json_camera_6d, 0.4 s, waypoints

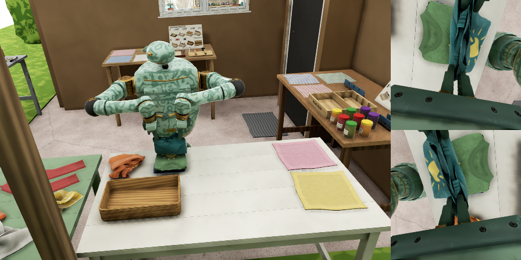R -196 47 1551, 21 80 56, 7 56 -82, 7. L -81 37 1555, -11 83 55, -6 -56 83, 9. Base. Camera 1736, -5 -88 -48
{"right": {"position": [-0.196, 0.047, 1.551], "rotation": [0.975, -0.212, -0.062, 0.069, 0.561, -0.825], "gripper": 0.007}, "left": {"position": [-0.081, 0.037, 1.555], "rotation": [-0.992, -0.056, -0.115, -0.064, -0.561, 0.825], "gripper": 0.009}, "base": [0.000, 0.000, 0.000]}

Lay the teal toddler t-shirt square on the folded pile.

{"right": {"position": [-0.193, 0.092, 1.541], "rotation": [0.977, -0.203, -0.065, 0.070, 0.591, -0.803], "gripper": 0.005}, "left": {"position": [-0.076, 0.081, 1.545], "rotation": [-0.991, -0.059, -0.120, -0.063, -0.588, 0.806], "gripper": 0.005}, "base": [0.000, 0.000, 0.000]}
